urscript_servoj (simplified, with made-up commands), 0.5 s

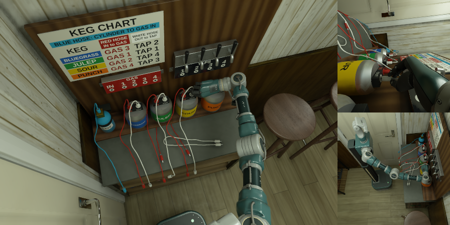R joints 60 33 -25 31 -70 88 42, 702 -271 1046, 63 45 -63, -33 89 31, 1, tips 10 37 123, 26 53 126, 7 53 127, -10 42 57, -22 41 52. Torso joints 794. Base. Camera 185 48 2057, 40 -14 -91, -34 -94 0
servoj([1.0519, 0.5833, -0.4369, 0.5441, -1.2297, 1.5353, 0.7270])
rq_move(253)
set_thumb([0.010, 0.037, 0.123])
set_index([0.026, 0.053, 0.126])
set_middle([0.007, 0.053, 0.127])
set_ring([-0.010, 0.042, 0.057])
set_little([-0.022, 0.041, 0.052])
set_torso([0.794])
set_base([0.000, 0.000, 0.0000])

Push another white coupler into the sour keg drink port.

servoj([1.0442, 0.5867, -0.4361, 0.5564, -1.2298, 1.5320, 0.7305])
rq_move(196)
set_thumb([0.016, 0.027, 0.125])
set_index([0.024, 0.066, 0.125])
set_middle([0.007, 0.066, 0.125])
set_ring([-0.010, 0.040, 0.065])
set_little([-0.021, 0.039, 0.059])
set_base([0.000, 0.000, -0.0001])
